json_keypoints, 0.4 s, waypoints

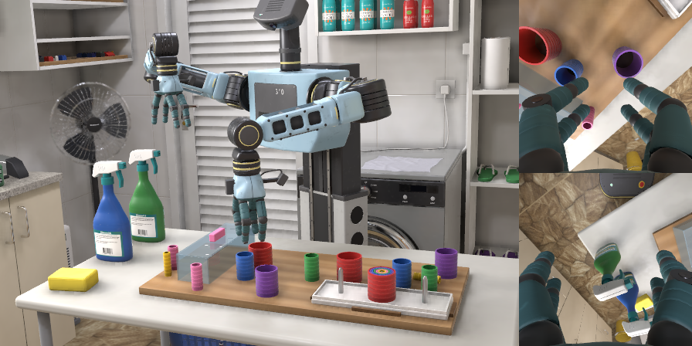R 373 -171 1168, 0 0 -100, 0 100 0, 112, tips 19 -66 131, 19 66 131, -19 66 131, -19 -66 131. L 508 381 980, 0 1 -100, 40 92 0, 39, tips 19 28 132, 19 -27 131, -19 -27 131, -19 28 132. Base. Camera 1339 1514 1414, -59 -78 -21, -79 61 -4
{"right": {"points": [373.2, -170.3, 1287.9, 373.0, -236.4, 1168.0, 373.0, -104.7, 1167.8], "thumb": [18.6, -65.9, 131.1], "index": [18.6, 65.7, 131.2], "middle": [-18.6, 65.7, 131.2], "ring": [-18.6, -65.7, 131.2]}, "left": {"points": [508.6, 380.0, 1100.3, 519.7, 407.6, 980.4, 496.5, 353.8, 980.2], "thumb": [18.8, 27.7, 131.5], "index": [18.6, -27.0, 131.4], "middle": [-18.6, -27.5, 131.2], "ring": [-18.6, 27.6, 131.5]}, "base": [0.0, 0.0, 0.000]}

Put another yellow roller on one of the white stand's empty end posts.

{"right": {"points": [373.2, -171.0, 1287.8, 373.1, -236.9, 1167.8, 373.1, -105.2, 1167.7]}, "left": {"points": [592.3, 232.1, 1098.8, 601.8, 260.0, 978.8, 583.5, 204.2, 978.8], "thumb": [18.8, 28.5, 131.5], "index": [18.6, -26.7, 131.4], "middle": [-18.6, -27.3, 131.2], "ring": [-18.6, 27.8, 131.4]}}
